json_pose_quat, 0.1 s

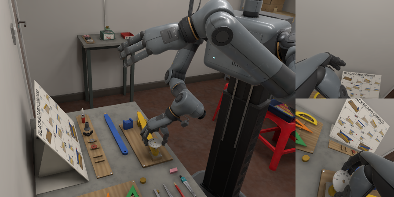R 448 -77 99, 1 0 -100, 73 -68 1, 54, tips 17 10 123, 27 80 125, 6 80 124, -14 42 57. L 611 1 558, -11 -77 -64, -99 12 2, 96, tips 17 13 122, 29 -106 124, 6 -107 125, -18 -107 121. Camera 1057 527 791, -59 -64 -49, -76 65 6
{"right": {"position": [0.448, -0.077, 0.099], "rotation": [0.004, 0.917, 0.400, 0.005], "gripper": 0.054, "thumb": [0.017, 0.010, 0.123], "index": [0.027, 0.080, 0.125], "middle": [0.006, 0.080, 0.124], "ring": [-0.014, 0.042, 0.057]}, "left": {"position": [0.611, 0.001, 0.558], "rotation": [0.325, 0.601, -0.675, 0.277], "gripper": 0.096, "thumb": [0.017, 0.013, 0.122], "index": [0.029, -0.106, 0.124], "middle": [0.006, -0.107, 0.125], "ring": [-0.018, -0.107, 0.121]}}

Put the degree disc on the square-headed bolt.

{"right": {"position": [0.440, -0.075, 0.091], "rotation": [0.004, 0.923, 0.384, 0.000], "gripper": 0.039, "thumb": [0.017, 0.020, 0.123], "index": [0.027, 0.076, 0.125], "middle": [0.006, 0.076, 0.124], "ring": [-0.013, 0.042, 0.057]}, "left": {"position": [0.612, 0.001, 0.558]}}
